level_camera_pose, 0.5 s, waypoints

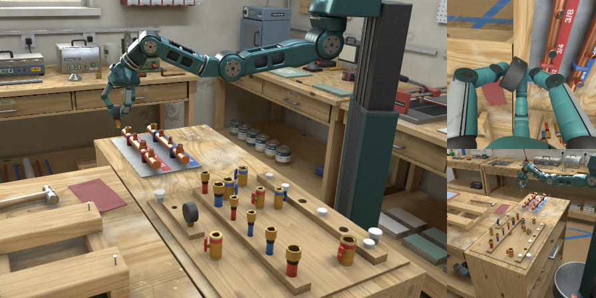R -314 413 1334, -11 99 0, 99 11 2, 11, tips 0 -30 152, 5 3 151, -5 3 151. Base. Camera 594, 1 37 93, 100 -3 0
R422603583489599500599511502011t500500500i500500500m500500500 B500500500

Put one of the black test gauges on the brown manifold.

R417600629494600502598507480037t500538479i464479460m536479460
